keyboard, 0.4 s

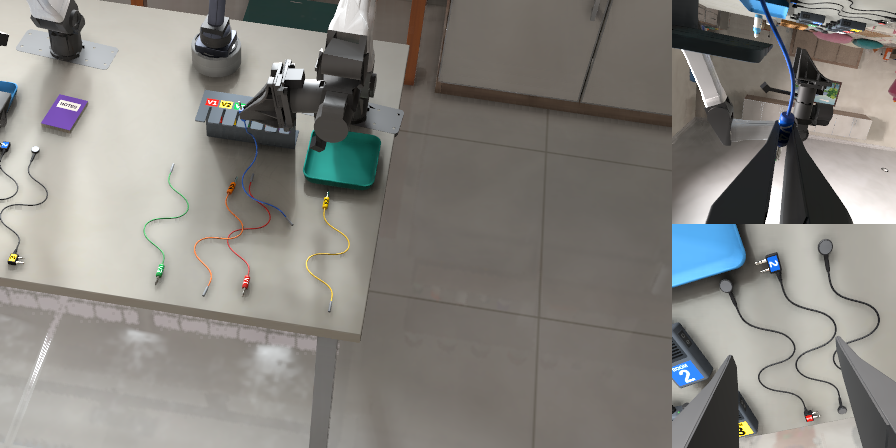R -545 1426 1414, 2 100 0, 98 -2 -21, 75. L -79 1380 1400, -97 17 15, -15 -1 -99, 9. Camera 1553, 4 77 64, 100 -6 0

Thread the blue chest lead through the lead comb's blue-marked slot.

L> w3 x9
